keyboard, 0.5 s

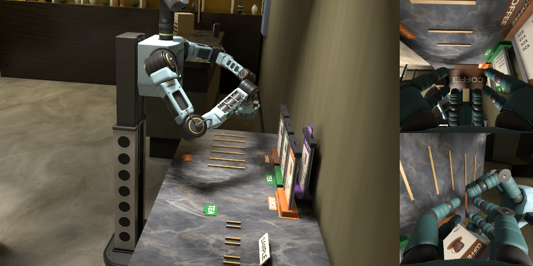R 237 562 1855, 7 71 70, 8 -70 71, 19, tips 18 -18 131, 19 18 131, -19 18 131, -19 -18 132. L 239 576 1872, -7 71 -70, 100 0 -10, 57, tips 18 37 120, 19 -36 119, -19 -36 119, -19 37 120. Base. Camera 782, 2 34 94, 100 -5 0

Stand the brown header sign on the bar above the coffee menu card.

R> w1 x11 thumb 0 6 0 index 0 -5 0 middle 0 -6 0 ring 0 6 0 L> x15
